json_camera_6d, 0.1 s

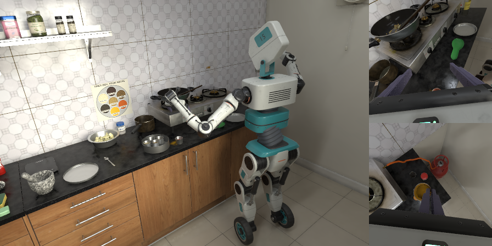R 700 -510 2240, 7 74 67, 98 6 -17, 6. L -31 -84 1758, 21 33 92, 95 14 -27, 128. Base. Camera 849, -6 -92 -40
{"right": {"position": [0.700, -0.510, 2.240], "rotation": [0.163, -0.669, 0.726, 0.984, 0.056, -0.170], "gripper": 0.006}, "left": {"position": [-0.031, -0.084, 1.758], "rotation": [0.216, -0.935, 0.283, 0.953, 0.139, -0.269], "gripper": 0.128}, "base": [0.000, 0.000, 0.000]}

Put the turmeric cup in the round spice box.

{"right": {"position": [0.700, -0.510, 2.239], "rotation": [0.163, -0.670, 0.724, 0.984, 0.056, -0.170], "gripper": 0.000}, "left": {"position": [-0.032, -0.084, 1.757], "rotation": [0.216, -0.935, 0.283, 0.953, 0.139, -0.269], "gripper": 0.128}, "base": [0.000, 0.000, 0.069]}
